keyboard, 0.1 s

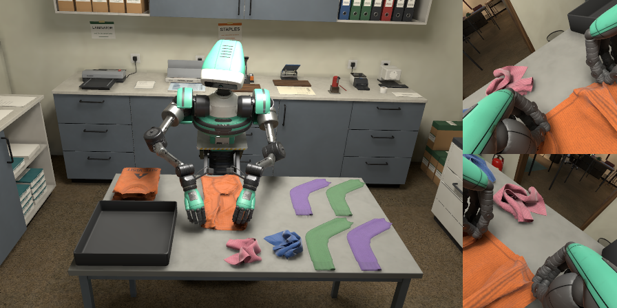R -89 981 1372, 20 98 6, 25 0 -97, 0, tips 16 46 121, 19 58 126, 4 54 125, -12 50 121, -28 52 110. L 54 979 1380, -21 98 3, 16 1 99, 0, tips 15 -51 119, 23 -54 125, 4 -53 124, -12 -51 121, -28 -52 109. Base. Camera 1012, 1 44 90, 100 -3 0

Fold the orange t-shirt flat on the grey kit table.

L> d1
